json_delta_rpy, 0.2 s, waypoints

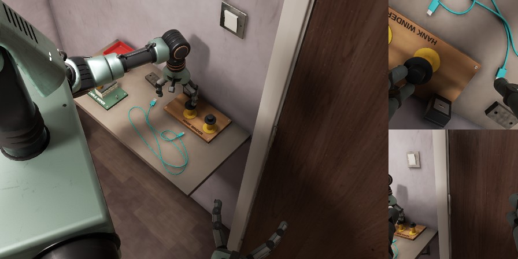R 410 -95 335, 70 71 7, 71 -70 4, 126, tips 0 -75 146, 12 74 147, -12 74 147. L 457 480 89, 1 0 -100, -82 58 -1, 99, tips 0 58 146, 12 -61 145, -12 -55 146. Base. Camera 134 -403 1195, 24 54 -81, 93 -37 2

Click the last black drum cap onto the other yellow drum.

{"right": {"position": {"x": 0.4, "y": -0.9, "z": -0.4}, "rotation": {"roll": 0.0, "pitch": -0.1, "yaw": -0.5}}, "left": {"position": {"x": -39.3, "y": 32.9, "z": -27.7}, "rotation": {"roll": 0.1, "pitch": 0.6, "yaw": -6.5}, "grip": 0.67, "thumb": {"thumb_x": 0.0, "thumb_y": -6.0, "thumb_z": -1.0}, "index": {"index_x": 0.0, "index_y": 4.0, "index_z": 1.0}, "middle": {"middle_x": 0.0, "middle_y": 13.0, "middle_z": -2.0}}, "base": {"forward": 0.4, "left": -0.1, "turn_left": -0.2}}
